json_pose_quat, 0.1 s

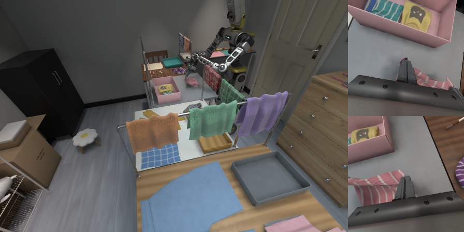R 505 -152 888, 63 0 -78, -1 -100 0, 2. L 547 41 925, 52 0 -86, 7 -100 5, 1. Base. Camera 943 1453 1583, -12 -76 -64, -98 21 -6
{"right": {"position": [0.505, -0.152, 0.888], "rotation": [0.001, 0.943, -0.002, 0.333], "gripper": 0.002}, "left": {"position": [0.547, 0.041, 0.925], "rotation": [0.014, 0.963, 0.040, 0.267], "gripper": 0.001}, "base": [0.000, 0.000, 0.000]}

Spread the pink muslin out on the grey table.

{"right": {"position": [0.490, -0.153, 0.887], "rotation": [0.002, 0.943, -0.003, 0.332], "gripper": 0.003}, "left": {"position": [0.533, 0.041, 0.925], "rotation": [0.013, 0.963, 0.041, 0.267], "gripper": 0.000}, "base": [0.013, 0.000, 0.000]}
